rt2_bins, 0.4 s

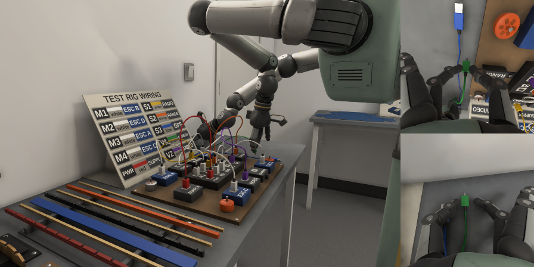R 715 110 21, 84 13 -53, 19 -98 6, 24, tips 0 -21 145, 23 99 132, 0 20 147, -23 103 129. L 375 77 58, 17 -1 -98, -30 95 -7, 11, tips 0 12 145, 23 -99 132, 0 -16 146, -23 -99 132. Base. Camera -193 882 317, 72 -66 -21, -68 -74 0

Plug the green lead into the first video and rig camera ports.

0 128 128 124 128 128 128 206 128 128 128 128 128 128 128 128 128 128 128 128 128 128 128 128 128 128 255 128 128 128 128 128 128 128 128 128 128 128 128 128 128 128
